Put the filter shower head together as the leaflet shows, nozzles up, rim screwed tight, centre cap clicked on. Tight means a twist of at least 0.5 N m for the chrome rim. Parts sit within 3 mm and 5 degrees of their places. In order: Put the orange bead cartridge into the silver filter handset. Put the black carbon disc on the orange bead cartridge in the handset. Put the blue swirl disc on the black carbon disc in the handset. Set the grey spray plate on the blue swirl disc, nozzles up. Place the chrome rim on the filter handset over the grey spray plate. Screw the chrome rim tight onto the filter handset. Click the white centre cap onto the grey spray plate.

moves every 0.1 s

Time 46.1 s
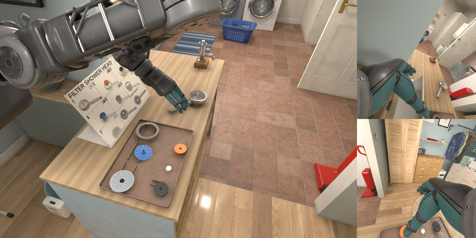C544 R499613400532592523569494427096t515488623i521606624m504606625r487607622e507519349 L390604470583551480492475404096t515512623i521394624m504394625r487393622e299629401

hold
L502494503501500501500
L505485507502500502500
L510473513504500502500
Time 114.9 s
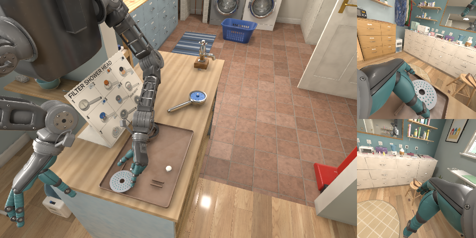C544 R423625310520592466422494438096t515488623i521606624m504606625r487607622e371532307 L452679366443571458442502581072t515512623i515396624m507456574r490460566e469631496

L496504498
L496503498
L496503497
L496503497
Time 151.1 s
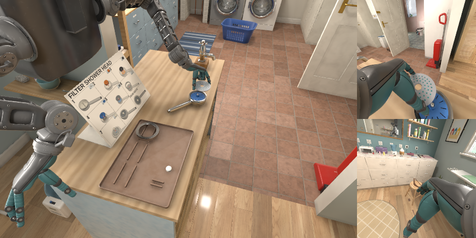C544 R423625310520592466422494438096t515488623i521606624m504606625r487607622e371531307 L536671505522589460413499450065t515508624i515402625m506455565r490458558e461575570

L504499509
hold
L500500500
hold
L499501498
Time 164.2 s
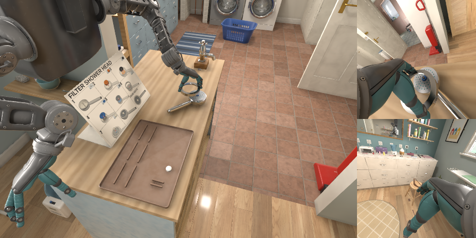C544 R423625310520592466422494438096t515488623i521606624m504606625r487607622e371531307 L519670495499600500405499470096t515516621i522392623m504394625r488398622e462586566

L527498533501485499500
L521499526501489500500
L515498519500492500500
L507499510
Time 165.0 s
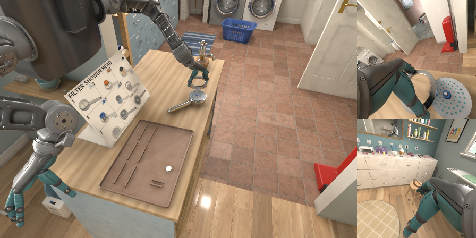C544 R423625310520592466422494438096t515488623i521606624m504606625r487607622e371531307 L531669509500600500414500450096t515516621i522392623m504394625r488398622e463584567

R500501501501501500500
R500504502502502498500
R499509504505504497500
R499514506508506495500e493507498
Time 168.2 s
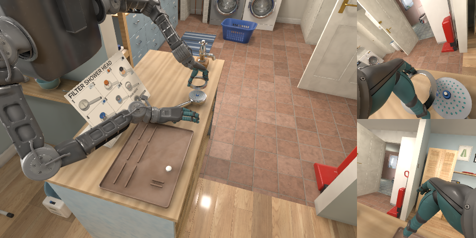C544 R510660426554576535584452474096t515488623i521606624m504606625r488607622e399633347 L531669509500600500414500450096t515516621i521392623m504394625r488398622e463584567

R499506553516512517500e535503533
R495505551513510516500e533500531
R491504547510509515500e529497529
R488503543508508514500e526496528
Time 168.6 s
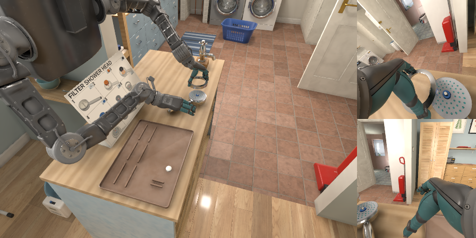C544 R507662447542580542586479454096t515488623i521606624m504606625r488607622e413633361 L531669509500600500414500450096t517515621i520392623m504394625r488398622e463584567

R486501539505507512500e524494526 Lt497493502r500503501
R486500533503506511500e521494523
R486499528502505509500e518493521
R487498524501504508500e515493519
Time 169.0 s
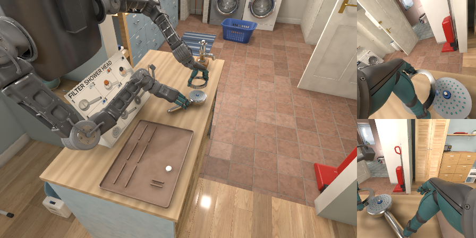C544 R500662461534584543584494446096t515488623i521606624m504606625r488607622e422630372 L531669509500600500414500450096t516516621i520393623m504394625r487399622e463584567

R488499519500504507500e513494516
R490499515500503505500e511495513
R492499511500502503500e508496510
R495499507499502502500e505497507 Lt497492502i500507502m501506501r501501500
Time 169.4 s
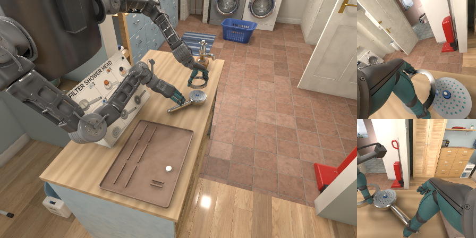C544 R496662467530586541581499442096t515488623i521606624m504606625r488607622e426628378 L531669509500600500414500450096t516516621i520393623m504394625r487399622e463584567

R497499504499501502500e503498505
R499499502500500501500
R500500500
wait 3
Ri499500500m500493500r500499500 Lt500492502m500506501r500502501
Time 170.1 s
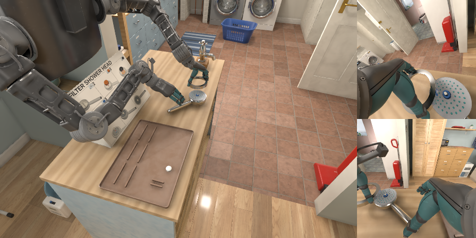C544 R496662468529587541581500442096t515488623i521606624m504606625r488607622e427628379 L531669509500600500414500450096t514516621i521393623m504394625r488398622e463584567

Ri497500500m500467494r500480501
Ri495500500m501445473r501448487
Rm502450457r502438457
Ri497500500m502474462r502460448
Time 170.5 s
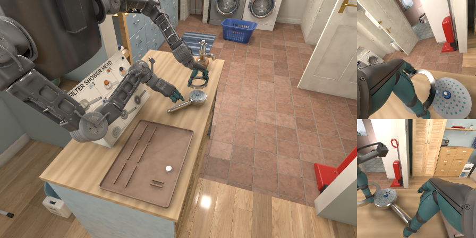C544 R496662468529587541581500442079t515488623i517605624m505558608r488566615e427628379 L531669509500600500414500450096t516516622i521393623m504394625r488398622e463584567

Rm501492479r502488462
Rr501499487
Rm500500495r500500495
R500501500t500505501i500491501
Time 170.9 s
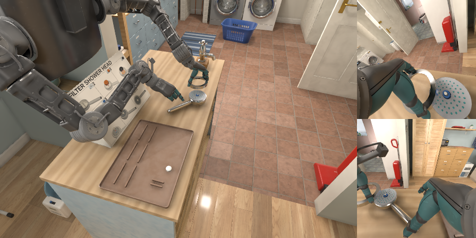C544 R496662468529587541581500442072t515488623i515605624m506543577r490540568e427628379 L531669509500600500414500450096t516516622i521393623m504393625r488398622e463584567

R500507500t500512501i500484501
R500516500t500514501i500485501m500500499
R500526500t500513500i500487500
R500532500t500512500i500487500e495503502
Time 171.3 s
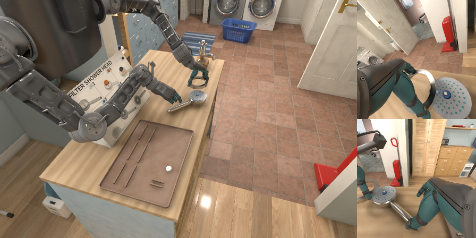C544 R496667468529587541581500442051t515501624i515589625m506544575r490540566e425629379 L531669509500600500414500450096t516516622i521393623m504393625r488398622e463584567

R499527500t500513500i500495500e497502502
R500517500t500505500i500495500 Lr501501500
R500509500t500504500
Rt500503500
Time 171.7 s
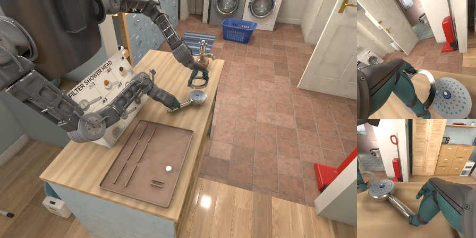C544 R496677468529587541581500442034t515513624i515579625m506544574r490540566e424630380 L531669509500600500414500450096t516516622i521393623m504393625r488398622e463584567

hold
Rt500503500i500495500r500500499
R500500500t500499500i500499500 L500500499
R501503503t500501500i500501500 L500501492
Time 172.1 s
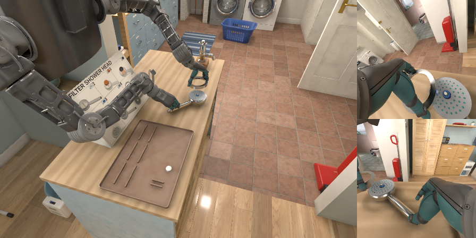C544 R496677468529587541581500442029t515516624i515575625m506544574r490540566e424630380 L531669509500600500414500450096t516515622i521393623m504393625r488397622e463584567

R502506506 L500502483e504515492
R502511509r500500501 L499504473e506524487
R502515510 L499505467
R501518506 L499510469
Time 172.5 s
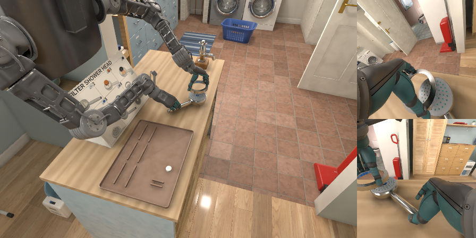C544 R497682471529587540581500442029t515516624i515577625m506544574r490540566e424630384 L531671499500600500414500450096t516515622i521393623m504393625r488397622e465594561

R500516503 L499512477
R500513501 L500512488
R500509501 L500510496i500508503m500506501r500501500
R500505501 L500506500
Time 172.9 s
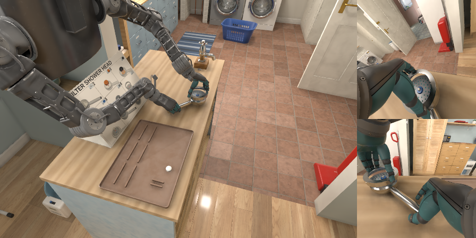C544 R497687472529587540581500442029t515516624i515577625m506544574r490540566e423630387 L531676492500600500414500450096t516515622i521392623m504393625r488397622e466601557

R500502500
hold
hold
L500501500
L500503500
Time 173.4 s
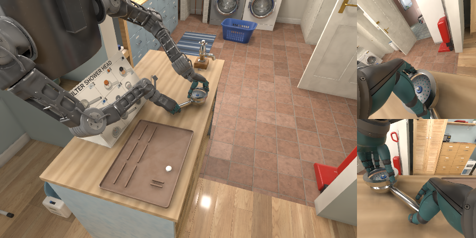C544 R497688472529587541581500442029t515516624i515577625m506544574r490540566e423630387 L530676492500600500414500450096t516515622i521392623m504393625r488397622e466602556

L500504500
L500505501
L500505501
L500505500
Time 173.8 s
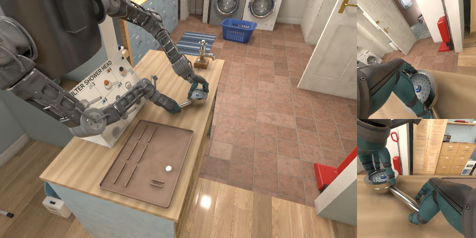C544 R497688472529587541581500442029t515516624i515577625m506544574r490540566e423630387 L530678492499600500414499450096t516515622i522392623m504393625r488397622e465602556

L500500500
hold
hold
L500500500
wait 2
Rt500505500i500495500
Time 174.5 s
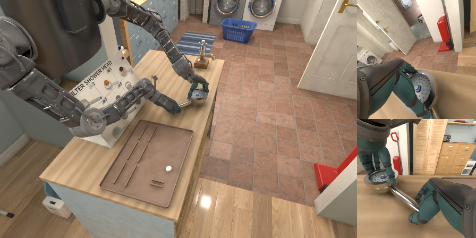C544 R497688472529587541581500442029t515516624i515577625m506544574r490540566e423630387 L530678492499600500414499450096t516515622i522392623m504393625r488397622e465602556

hold
Rt500505500i500495500
Rt500504500i500495500
Rt500504500i500495500 Li499510503m501506501r500502500
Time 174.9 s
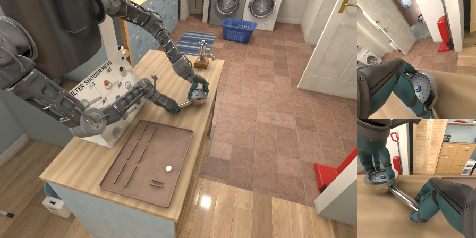C544 R497688472529587541581500442021t515522624i515571625m506544574r490540566e423630387 L530678492499600500414499450096t516515622i522392623m504393625r488397622e465602556

Rt500504500i500495500
Rt500504500i500495500
Rt500504500i500495500
Rt499500500i500497500
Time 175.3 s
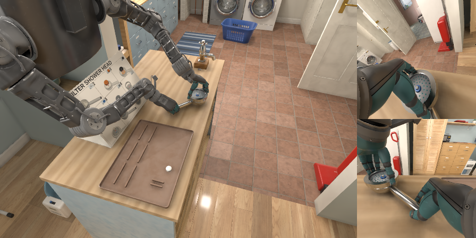C544 R497688472529587541581500442015t515525625i515566626m506544574r490540566e423630387 L530678492499600500414499450096t516516622i521392623m504393626r488398622e465602556

Rt500506498i500494498m500500499r500500499
Rt501513496i502488496m500500497r500500497
Rt501518495i502484495
Rm500500497r500500497
Ri502484495m500500497r500500497
Rm500500497
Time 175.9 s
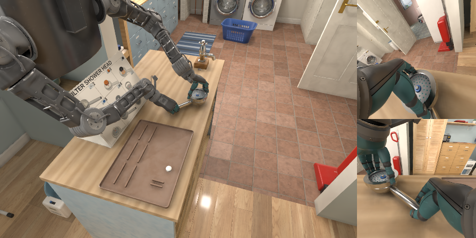C544 R497688472529587540581500442012t516528624i515565625m506544570r490540562e423630387 L530678492499600500414499450096t516516622i521392623m504393626r488398622e465602556

Rm500500497r500500497
hold
Rm500500497r500501497 L500500500501502500500t497491502i499511503m501507501r501503501
L500501500501510500500t497488502i499513503m501508501r501504501
Rm500500497r500501498 L500501500500520499500
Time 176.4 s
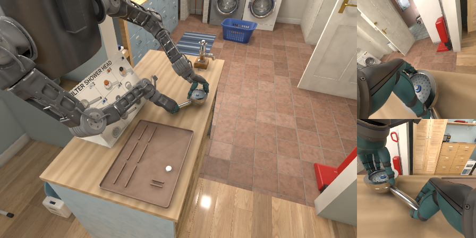C544 R497688472529587540581500442012t516528624i515565625m506544566r490541558e423630387 L530678492499600500411499455096t515516622i521393623m504394626r488398622e465601557

L500502501500532499500m501508501r501503501
Rm500501498r500501498 L500502501500541500500
L499501501500545500500
L499501501500546500500
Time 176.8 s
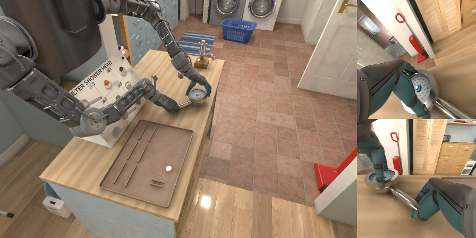C544 R497688472529587541581500442012t516528624i515565625m506545563r490542556e423630387 L530678492499600501400499509096t516515622i522393623m504394626r488398622e464588565

L498502501499546500500
L498502500497543501500
L503500502496534502500
L509503509498523505500
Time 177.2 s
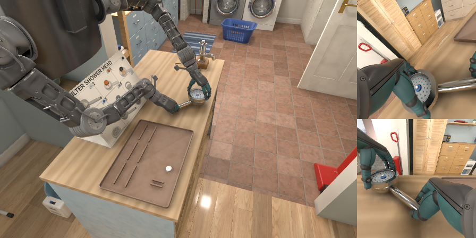C544 R497688472530587541581500441012t516528624i515565625m506545563r490542556e423630387 L530678492497600499424499565096t517515622i522393623m504393625r488398622e465579567

L507507513500519511500
Rt498515496r500501500 L493502503496525518500
L484496490491540516500t490488501i497515504m500509501r501501500
Rt496513496 L486499491492561502500
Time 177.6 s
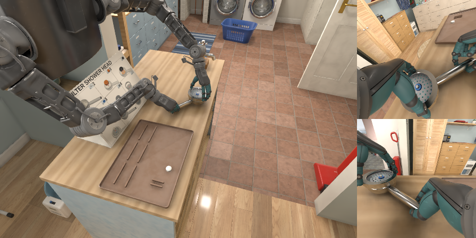C544 R497688472529587540581500441011t517529624i515565625m506545563r490543556e423630387 L529678494480598499454492588096t514514622i522392623m503392625r487397622e469582564

L496504496493577486500
L503504499493579482500t502489503i497513504r502504501
L503503499494568490500
L501503499497553498500
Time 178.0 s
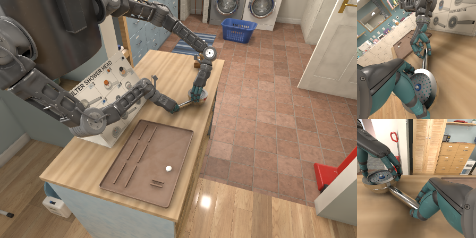C544 R497688472530587540581500441011t517529624i515564625m506545563r490543556e423630387 L530679493500600500553500585096t515516621i521393623m504395626r489399623e476594553

L500502499500547501500t498487503m502507501r500501500
L500502500501547501500
L501501499500546501500
L501501499500546501500
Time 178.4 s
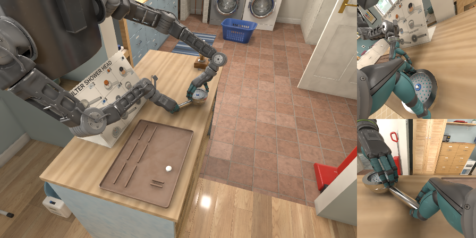C544 R497688472530587540581500441011t517529624i515564625m506545563r490543556e423630387 L530679494500600500595500532096t517516622i521392623m504394626r488398622e485598540

L500502499500546501500
L501502498500546501500
L501501498501545501500
Rt496514496i503483495 L500501498501536501500t496488502i499515504
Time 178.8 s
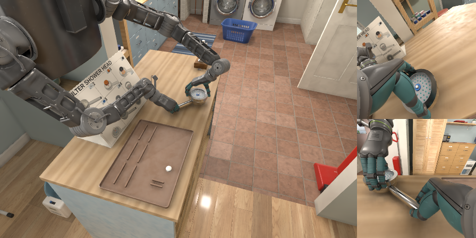C544 R497688472530587540581500441011t517529624i515564625m506545563r490543556e423630387 L531679494500600500594500466096t516515622i521392623m504394626r488398622e489599533

L500502498500519501500
hold
hold
hold
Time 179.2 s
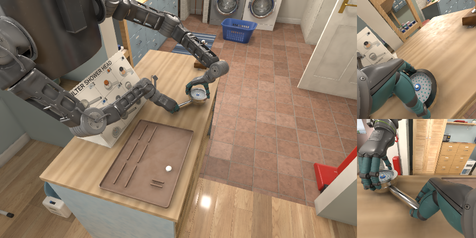C544 R497688472529587540581500441011t517529624i515564625m506545563r490543556e423630387 L531679494500600500587500451096t516515622i522392623m504393626r488398622e490598532

L500500500500500500500
Rt495514495
hold
hold
L500500500500500500500
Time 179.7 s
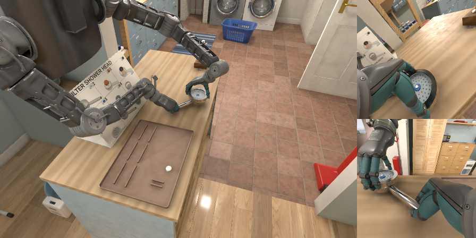C544 R497688472530587540581500441011t517529624i515564625m506545563r490543556e423630387 L531678494501600500587499451096t515514622i522392623m504393626r488398622e490598533

hold
Rt494513496i503483494
hold
Lt498491502i498511503m501507501
L499501499500499501500t499497500i499504501m500502500r500501500
L499502498501498502500t500501500i500499499m500499499r500499500
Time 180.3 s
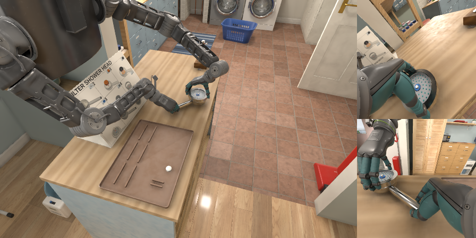C544 R497688472529587540581500441011t516529624i515564625m506545563r490543556e423630387 L530679494500600500588500452096t515515621i522391623m504393626r488397622e490598533

L499502498501497501500t500503499i500497498m500497498r500497500
L500501499500495500500t501503499i500495497m500495497r500495498
L500500500500489500500t500510494i499487490m500485489r500487493
L500500500500481500500t499509494i499485489m500488492r500488493
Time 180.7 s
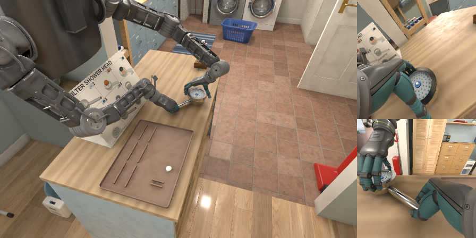C544 R497688472529587540581500441011t515529624i515564625m506545563r490543556e423630387 L530679493500600500593500464096t515523618i521381615m504382618r488387618e490599532

L499500500500468500500t498505496i499488490m500494496r499490494
L499500501500456500500t500500498m500502501
L499500501500450500500t501499500i500504503
L499500501500450500500i500508507
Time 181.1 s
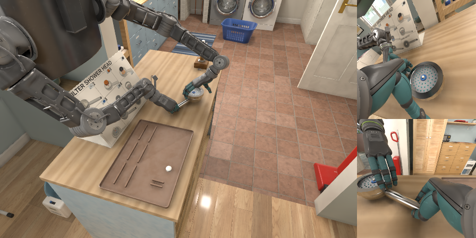C544 R497688472529587541581500442010t512529623i515564625m506545563r490543556e423630387 L530679493499600501596500528096t515525615i521375611m504381617r487381614e486600537

L499500500500450500500i500508507e481494530
L500500500500450499500
Rt500513496 L500500501499450499500
L499500500499449499500
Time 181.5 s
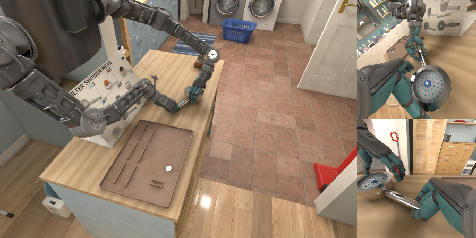C544 R497688472529587541581500442010t512529623i515564625m506545563r490543556e423631387 L530679493499600501551500586096t515525615i521381616m504381617r487381614e477597551

L500500500500449499500
L500499499500451499500e480473528
Rt502513497i503484495 L499500499499456499500
L498500498499461499500t503496502
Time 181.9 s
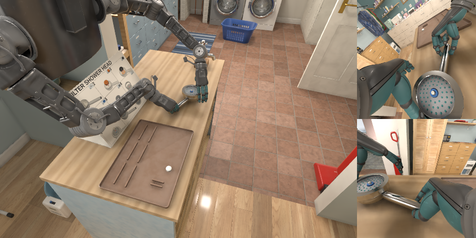C544 R497688472529587541581500442010t511529623i516563625m506545563r490543556e423630387 L531678493499600501483498599096t511528614i521382616m504381617r487381614e468587563

L497503498499465500500t505496502
Rt504514496i502485495 L497503498499471500500t506496502
L497502499499476499500
L497502498499478499500
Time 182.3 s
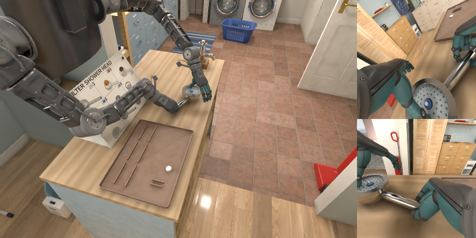C544 R497688472529587541581500442010t512530623i516563625m506545563r490543556e423630387 L530679493499600501448498585096t516524616i521382616m504381617r487381614e466581566

L499500499499479499500t500501500e493500504
L500500498499478500500t498501500e490509503
L499500498500475500500e486517502
Rt504514496 L501500499501473499500
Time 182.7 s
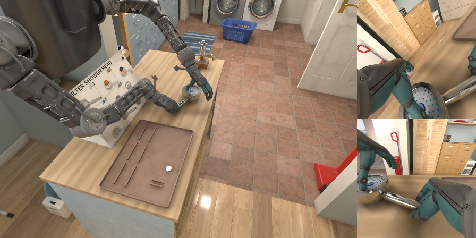C544 R497688472529587541581500442010t512530623i515563625m506545563r490543556e423630387 L529679492499600500419499559096t515524616i521382616m504381617r487381614e462584567

L501500500500472499500
L501500500500465499500
L501500500500456500500
Rt505514496 L500500499500451500500t503502499
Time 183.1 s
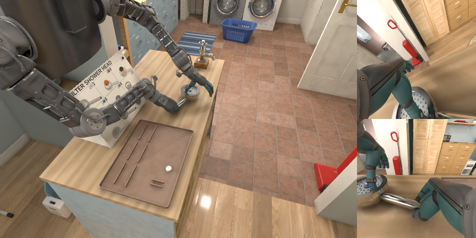C544 R497688472529587540581500442009t512530623i515563625m506545563r490543556e423630387 L530679493499600500401499515096t509523617i521382616m504381617r487381614e455597565

L499500498501450499500
L497501496500465500500t512506498
Rt506514496 L497502494500485500500t516508497
Lt517510496
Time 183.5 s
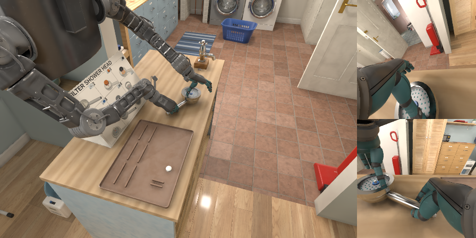C544 R496688471529587540581500441010t514530623i515563625m506545563r490543556e423631386 L531678494500600500406500467096t507518618i521382616m504381617r487381614e452612556

Lt517511495
Lt517512494
L498503499t517514493
L501503503t515515491
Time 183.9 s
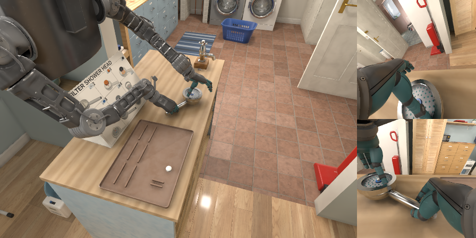C544 R496688471529587540581500441010t515529624i515563625m506545563r490543556e423631386 L532678494500600501406500467096t516519619i521382616m504381617r487381614e452612556

L502501505t512515491
L502499504t508514490
L501495501t505513490
L499491499t502513490
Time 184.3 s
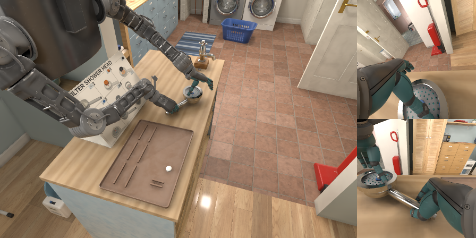C544 R497688471529587540581500441010t516529624i515563625m506545563r490543556e423631387 L533677497500600501406501466096t523527614i521382616m504381617r487381614e452610558

L490491497t500513491
L479495496499500501500t498508495
L473500497t493493505
L473503497t493489508e492493508
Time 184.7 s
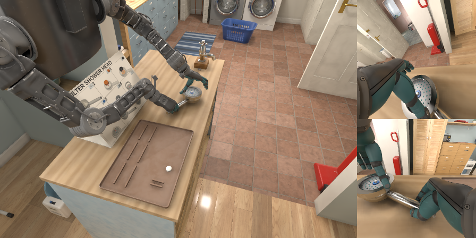C544 R497688472529587541581500442010t516529624i515562624m506545563r490543556e423630387 L524675496500600500406500466096t519534611i521382616m504381617r487381614e449608560

L482503498t494489507
L493502499t497495502
Rt501514496i502487496 Lt499497501
hold
hold
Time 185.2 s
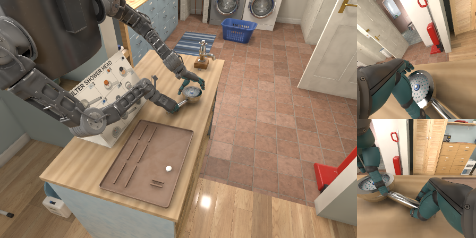C544 R497688472529587541581500442010t516529624i515563625m506545563r490543556e423630387 L521676495500600500406499466096t515525616i521382616m504381617r487381614e448606562

L502500502
L504501505
L504504506
L503506504
